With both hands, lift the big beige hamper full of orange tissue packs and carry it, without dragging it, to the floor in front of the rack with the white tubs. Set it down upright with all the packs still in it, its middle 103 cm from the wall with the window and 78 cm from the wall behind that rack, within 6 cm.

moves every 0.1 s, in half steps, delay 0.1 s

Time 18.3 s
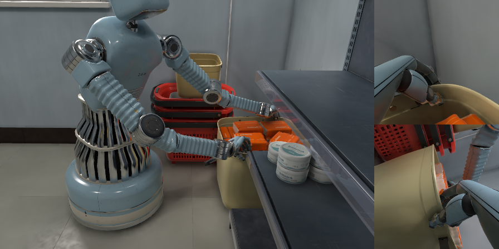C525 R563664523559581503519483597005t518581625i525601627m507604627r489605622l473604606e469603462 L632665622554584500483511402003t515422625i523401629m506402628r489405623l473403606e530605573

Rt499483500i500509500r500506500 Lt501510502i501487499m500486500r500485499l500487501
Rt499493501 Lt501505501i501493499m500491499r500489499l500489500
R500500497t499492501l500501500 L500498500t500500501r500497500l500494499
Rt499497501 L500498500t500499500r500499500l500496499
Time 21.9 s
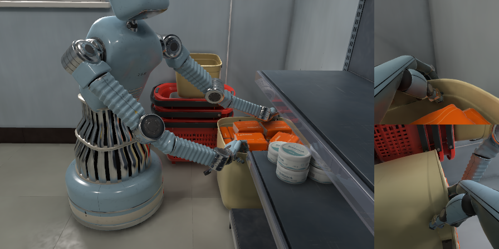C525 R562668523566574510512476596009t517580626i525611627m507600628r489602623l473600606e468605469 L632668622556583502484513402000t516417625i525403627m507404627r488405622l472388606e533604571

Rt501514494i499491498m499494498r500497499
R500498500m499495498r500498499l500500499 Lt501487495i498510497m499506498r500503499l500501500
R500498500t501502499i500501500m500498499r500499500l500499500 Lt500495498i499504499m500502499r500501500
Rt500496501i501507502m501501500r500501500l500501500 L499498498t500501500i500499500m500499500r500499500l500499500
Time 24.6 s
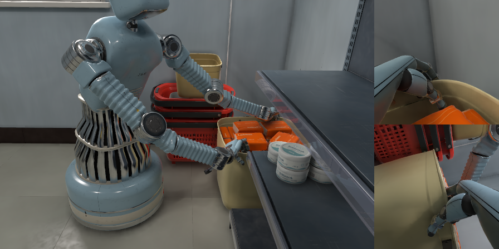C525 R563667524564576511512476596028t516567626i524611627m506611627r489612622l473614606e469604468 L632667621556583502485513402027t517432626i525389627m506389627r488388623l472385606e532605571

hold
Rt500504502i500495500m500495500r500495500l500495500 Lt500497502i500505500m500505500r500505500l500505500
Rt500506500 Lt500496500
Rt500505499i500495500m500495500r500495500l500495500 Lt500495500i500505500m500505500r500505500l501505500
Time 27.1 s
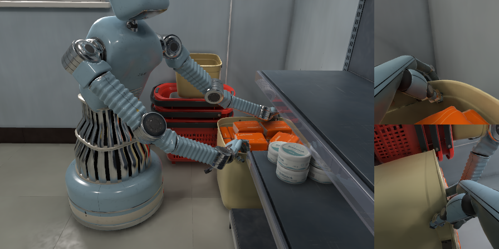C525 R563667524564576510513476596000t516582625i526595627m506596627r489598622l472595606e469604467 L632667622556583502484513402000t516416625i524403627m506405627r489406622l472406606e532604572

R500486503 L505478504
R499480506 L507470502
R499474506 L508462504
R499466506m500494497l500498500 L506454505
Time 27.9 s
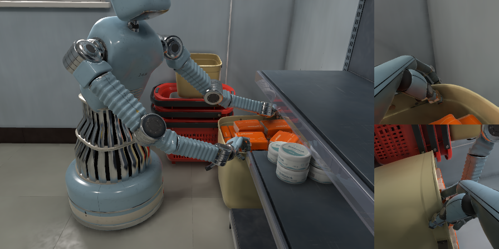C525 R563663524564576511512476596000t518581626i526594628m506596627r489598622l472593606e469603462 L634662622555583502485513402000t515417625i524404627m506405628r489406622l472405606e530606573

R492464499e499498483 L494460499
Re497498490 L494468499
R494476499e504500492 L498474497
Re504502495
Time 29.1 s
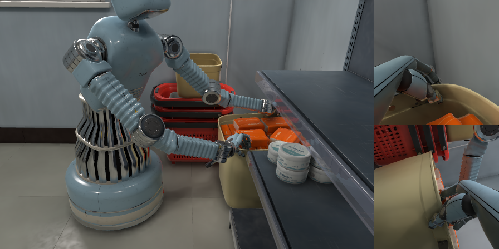C525 R563660524564576511512476596000t518581626i526594628m506596627r489598622l472593606e468603461 L633659622556583502484513402000t515417625i524404627m506405628r489406623l472405606e529606574

Re505498496
Re505498496
Re505498496
Re505498496
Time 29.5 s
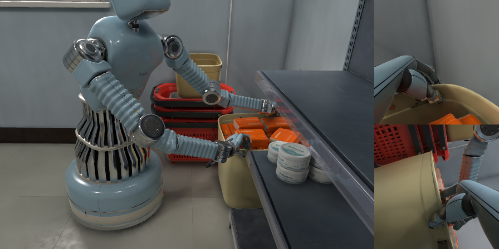C525 R563660524564576511512476596000t518581626i526594628m506596627r489598622l472593606e468603461 L633659622555583502484513402000t515417625i524404627m506405628r489406623l472405606e529606574

Re505498496
Re505498496
Re505498496
Re505498496
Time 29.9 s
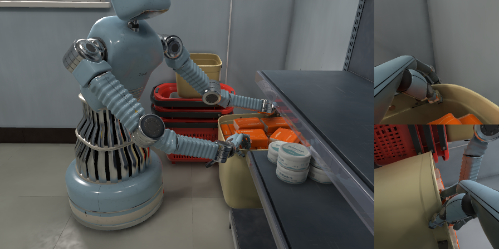C525 R563660524564576511512476596000t518581626i526594628m506596627r489598622l472593606e468603461 L633659622555583502484513402000t515417625i524404627m506405628r489406623l472405606e529606574

Re505498496
Re505498496
Re505498496
Re505498496
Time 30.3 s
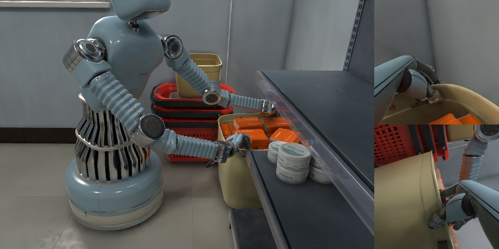C525 R563660524564576511512476596000t518581626i526594628m506596627r489598622l472593606e468603461 L633659622555583502484513402000t515417625i524404627m506405628r489406623l472405606e529606574

Re506498495
Re506498495
Re506498495
Re506498495
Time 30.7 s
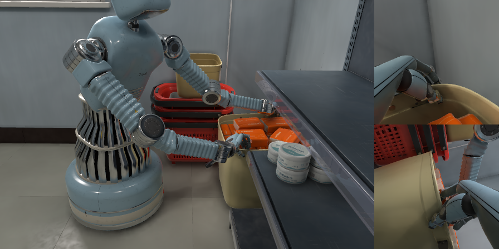C525 R563660524564576511512476596000t518581626i526594628m506596627r489598622l472593606e468603461 L633659622555583502484513402000t515417625i524404627m506405628r489406623l472405606e529606574

R494480499e505500491 L496474498
R494476499500502497500e505498486 L498468497
R495466496e504496476 L501460494502502499500
R495456496500502497500e504492469 L503452490
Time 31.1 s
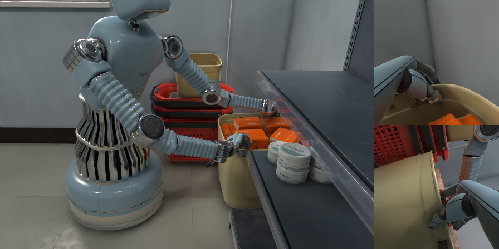C525 R563660524564576511512476596000t518581626i526594628m506596627r489598622l472593606e468603460 L633659622555583502484513402000t515417625i524404627m506405628r489406623l472405606e529606574

R494448495500504497500e505488461 L503444488500502497500
R492442496502504499500e504482456 L505436486500504497500
R492436496502504499500e508476455 L505432486
R492432496500504497500e511470456 L505430486499502498500
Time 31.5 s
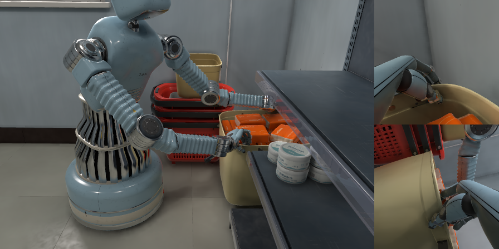C525 R563652523564576510515476596000t518581626i526594628m506596627r489598622l472593606e467599451 L635651619555583501482513403000t515417625i524404627m506405628r489406623l472405606e527607575

R490432497500504497500e514464459 L503426488499504498500
R490432497e516460462 L503426490
R493436498e517460469 L501430492
R493442498500502497500e518462474 L499436493500502497500
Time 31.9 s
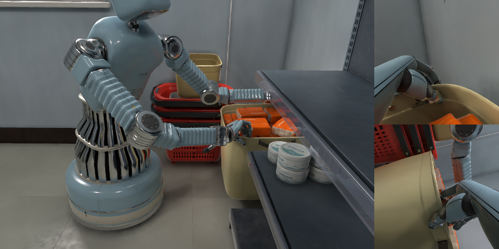C525 R562643522564576508516476596000t518581626i526594628m506596627r489598622l472593606e468594444 L637642617555584499480512403000t515417625i524404627m506405628r489406623l472405606e527607577

R493452498e515470481 L498444494
R494462499e511476489 L498454497
R496472498e509484495
Re506490495 L494472499
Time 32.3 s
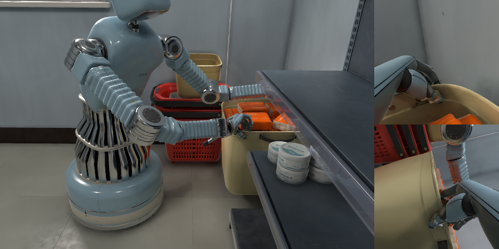C525 R562637522564576508517476596000t518581626i526594628m506596627r489598622l472593606e470588440 L637636616555583499479512403000t515417625i524404627m506405628r489406623l472405606e527606577

Re506494498
Re507492499 L494474499
Re506492501
Re506492501
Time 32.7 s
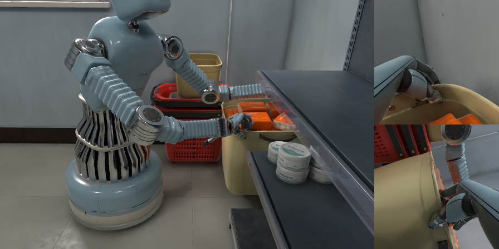C525 R562636522565576508517476596000t518581626i526594628m506596627r489598622l472593606e470588440 L638635616555583498479512403000t515417625i524404627m506405628r489406623l472405606e527606577

Re506492501
Re506492501
Re506492501
R494478499e506494501 L493472501
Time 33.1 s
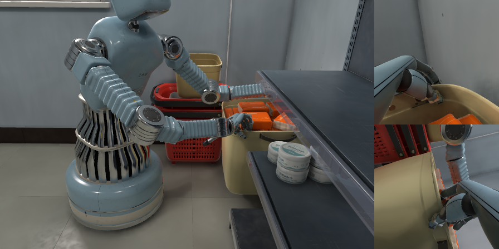C525 R562636522565576508517476596000t518581626i526594628m506596627r489598622l472593606e470588440 L638635616555583498479512403000t515417625i524404627m506405628r489406623l472405606e527606577

R494470499e496496505 L493466501e504492492
R494458499e491484502 L494454499e501484489
R494448499e486478508 L494442499500500497500e501472492
R496440498e479480519 L494434499e501460492
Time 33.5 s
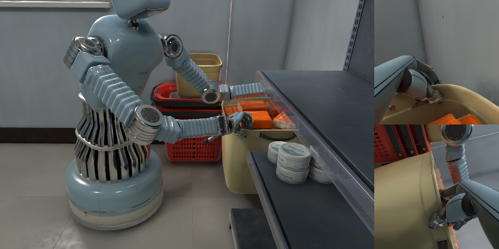C525 R562634522565576507517476596000t518581626i526594628m506596627r489598622l472593606e469588441 L638633616555583498479512403000t515417625i524404627m506405628r489406623l472405606e527605576

R496432498500502497500e476480524 L494430499e501454492
R496426498e479474522 L493422501500498497500e501452494
R494428499e480470520 L493426501e501452494
R493434498e483468524 L494432499e500452497
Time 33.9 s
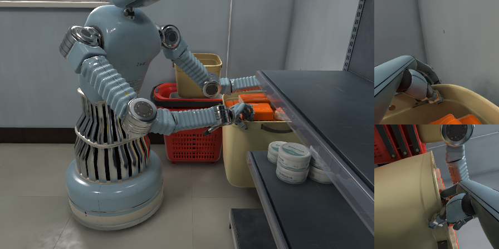C525 R562624522565576507517476596000t518581626i526594628m506596627r489598622l472593606e464584447 L638622616556583498479512403000t515417625i524404627m506405628r489406623l472405606e528596574

R495440496500500497500e486468524 L492438499e499452498
R495440496e487466523 L493436501e499452498
R494438499e487464523 L493434501e500450497
R494438499500502497500e489462521 L493432501e500448500
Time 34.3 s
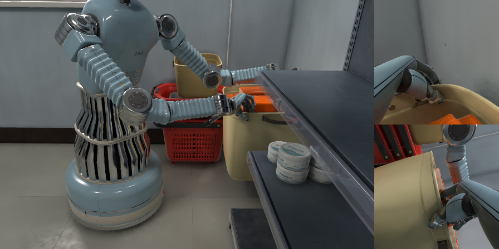C525 R562614522565576507517477596000t518581626i526594628m506596627r489598622l472593606e460578453 L638613615556583498479512403000t515417625i524404627m506405628r489406623l472405606e527585574

R494440499e489460521 L493436501e500450500
R493438498e492460522 L493434501e500450500
R492440499e492458522 L493436501e500448500
R493440498e492456522 L493434501e500446500
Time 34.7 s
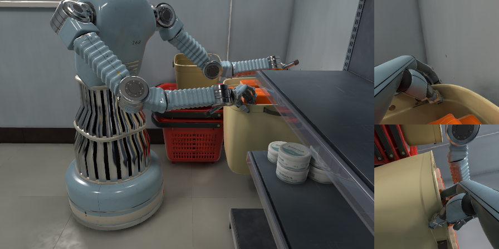C525 R562604522565575507517477596000t518581626i526594628m506596627r489598622l472593606e458568461 L638603616556583498479512403000t515417625i524404627m506405628r489406623l472405606e527571573

R492442499e493456523 L493436501e500446500
R492440499e494456522 L493434501e500446503
R492440499e495454519 L493434501e500446503
R492440499e496454521 L493434501e500446503
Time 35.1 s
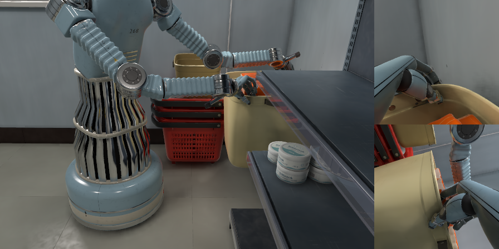C525 R562596522565575507517476596000t518581626i526594628m506596627r489598622l472593606e456561465 L638595616556583498479512403000t515417625i524404627m506405628r489406623l472405606e527562573

R492440499e496454521 L493434501e500446503
R492442499e497454522 L491436502e500446503
R492440499e497452522 L493434501e501444504
R492440499e497452522 L492436499e501444504
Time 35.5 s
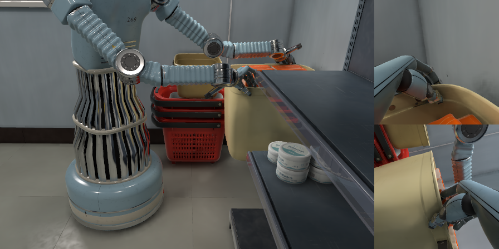C525 R562586522566575507517476596000t518581626i526594628m506596627r489598622l472593606e456549473 L638585616556583498479512403000t515417625i524404627m506405628r489406623l472405606e527547574

R492442499502500499500e497452522 L490436500e501444504
R490446500e500452526 L491440502e501442504
R493452501e501450527 L493446501500500500500e504438505
R492460499500502500500e501458524 L493454501e504446505
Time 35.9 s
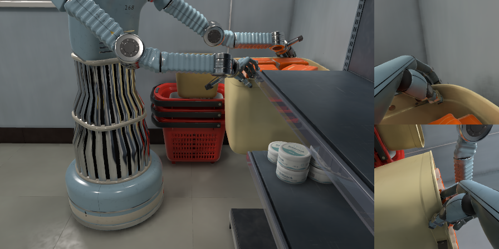C525 R562578522565575508517476596000t518581626i526594628m506596627r489598622l472593606e456538479 L638577616556583498479512403000t515417625i524404627m506405628r489406623l472405606e528534575

Re507472522 L490464500502498499500e510458500
L492474499e508482501
Re507494509 L493476501502500499500e506492501
R493476501e508498507 Le503496500
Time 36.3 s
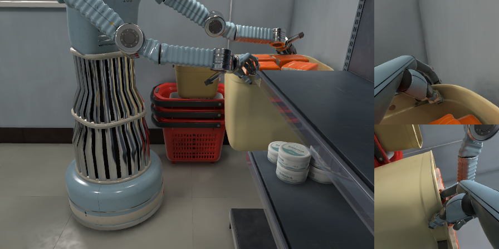C525 R562577522565576507518476595000t518581626i526594628m506596627r489598622l472593606e456535481 L638575615556583499479513403000t515417625i524404627m506405628r489406623l472405606e529529575

R492478499502500499500e506504505 Le504502502
Re506502505 L493476501e504500502
Re504502499 L493476501e504500499
R492480499e504502495 Le504500499
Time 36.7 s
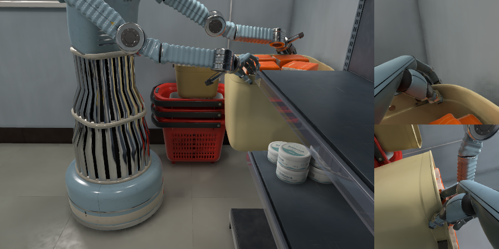C525 R562576522564576508518475595000t518581626i526594628m506596627r489598622l472593606e456534483 L638575616555583499479513403000t515417625i524404627m506405628r489406623l472405606e529529575

Re504502495 Le504500502
Re502502496 Le504500502
Re503502498 L493476501e504500502
Re503502498 Le504500502
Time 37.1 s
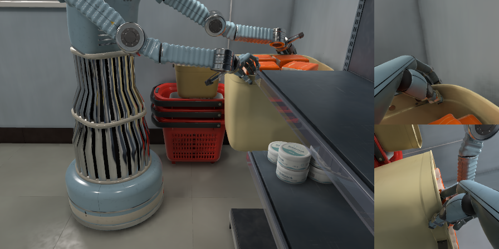C525 R562576522564576508518476595000t518581626i526594628m506596627r489598622l472593606e456534483 L638575616555583499479513403000t515417625i524404627m506405628r489406623l472405606e529528575

Re503502498 Le504500502
R492480499500500497500e504504495 L490474500e501506502
R489480499500498497500e504504492 L484474502499498498500e495516504
R485480494500496497500e503502488 L475478504499496498500e486526505
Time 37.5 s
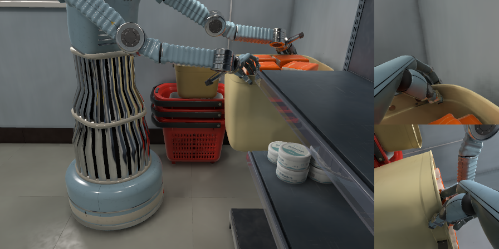C525 R562576522565576508517476595000t518581626i526594628m506596627r489598622l472593606e456534482 L637575616555583499479513403000t515417625i524404627m506405628r489406623l472405606e528530575

R480482490500494497500e502500483 L461478505500494497500e475540507
R475484484502492499500e500498477 L448480505502492499500e465552507
R467488477502492499500e496500472 L434482503502490499500e455558507
R462490471502490499500e493500468 L423484499500488497500e448560505
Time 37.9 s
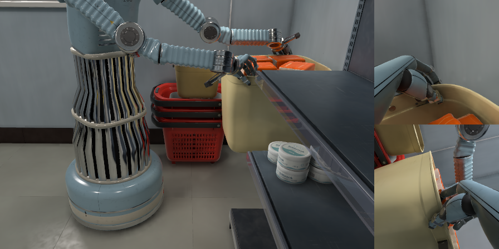C525 R560577520564576511513476596000t518581626i526594628m506596627r489598622l472593606e456534480 L631576617555584501483513402000t515417625i524404627m506405628r489406623l472405606e523537576

R455494469502490499500e487504464 L418486493500488497500e444556500
R454496467502492499500e483508462 L420490489500490497500e446552496
R451500467500492497500e477514464 L422494485500490497500e447546493
R449502466500492497500e474518470 L424496483502492499500e447542493
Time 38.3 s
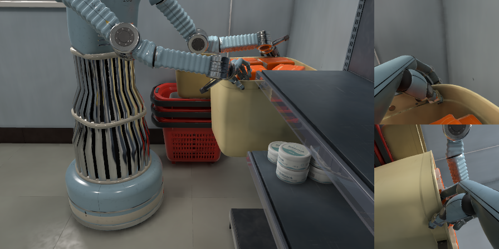C525 R551580513563576516505476597000t518581626i526594628m506596627r489598622l472593606e451535471 L613579616555583506492512401000t515417625i524404627m506405628r489406623l472405606e507552576

R447504468502494499500e471520472 L424498481502492499500e445538492
R445504469502496499500e466522473 L424500481500492497500e445536492
R442506471500496500500e461524472 L425502482500494497500e443532491
R440504475500496500500e458522472 L424502483502496499500e441530493
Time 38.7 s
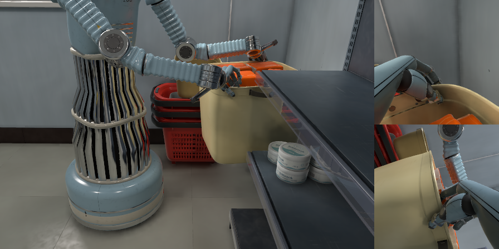C525 R542585507562576519500475597000t518581626i526594628m506596627r489598622l472593606e446539468 L600583613554583509496513401000t515417625i524404627m506405628r489406623l472405606e497557575

R437504478500496497500e451524472 L422498485502496499500e439526497
R433500479e445526472 L422496487500494497500e441522513
R430496481502498499500e440526475 L422494487e442514533
R427494484e435526482 L422492487e443510544
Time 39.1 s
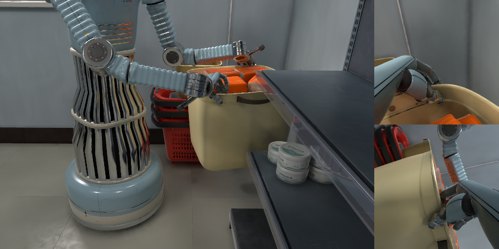C525 R528590502562576520497476597000t518581626i526594628m506596627r489598622l472593606e431546462 L582588609555583511500513401000t515417625i524404627m506405628r489406623l472405606e480563578

R422492485e428526482 L422490487e445504550
R420490489e422524482 L425488488e451500554
R420488491500502497500e418520483 L430486488500502500500e456494554
R419486497502506499500e415518488 L437486491500504500500e458492550
